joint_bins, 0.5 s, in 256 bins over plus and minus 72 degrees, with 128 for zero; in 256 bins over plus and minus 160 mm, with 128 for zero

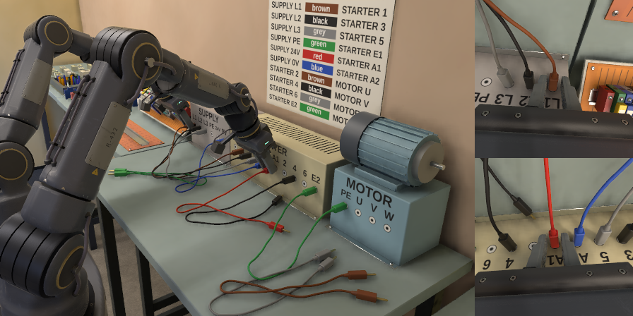R joints -37 46 -24 78 -18 38 30, 633 -47 80, 50 -1 -87, 0 100 0, 21. L joints 14 32 -2 76 -12 38 -14, 632 386 79, 50 -1 -87, 0 100 -1, 21. Torso joints 434. Base. Camera 6 -831 526, 52 76 -39, 83 -56 0

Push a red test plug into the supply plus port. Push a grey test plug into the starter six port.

125 119 127 135 126 130 127 49 123 120 127 134 126 131 131 49 128 128 128 128
